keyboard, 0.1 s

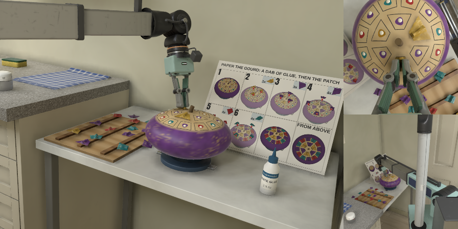R 52 249 948, 17 95 -27, -85 0 -53, 5. Base. Camera 1215, 2 29 96, 100 -8 0

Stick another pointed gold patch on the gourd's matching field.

> z18
